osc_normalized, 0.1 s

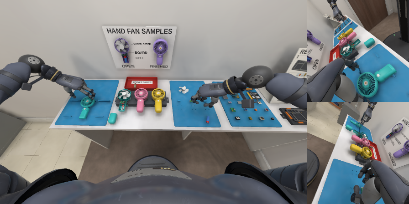R 392 -244 102, -1 0 -100, 39 92 -1, 11, tips 17 28 107, 17 65 108, 7 44 74, -10 40 66, -21 39 60. L 489 376 73, 0 0 -100, 5 100 0, 88, tips 15 5 124, 23 -99 125, 6 -99 125, -10 -40 66, -21 -39 59. Base. Head -2 55. Camera 122 -3 523, 57 -2 -82, -4 -100 0

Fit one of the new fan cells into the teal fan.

[-0.075, -0.115, -0.015, 0.007, 0.019, -0.032, 0.77, 0.000, 0.000, 0.000, 0.000, 0.000, 0.000, 0.000, 0.000, 0.000, 0.000, 0.000, 0.000, 0.000, 0.000, 0.000, 0.000, 0.000, 0.000, 0.000, 0.000, 0.000, -0.84, 0.000, 0.000, 0.000, 0.000, 0.000, 0.000, 0.000, 0.000, 0.000, 0.000, 0.000, 0.000, 0.000, 0.000, 0.000, 0.000, 0.000, 0.000, 0.000, 0.000]
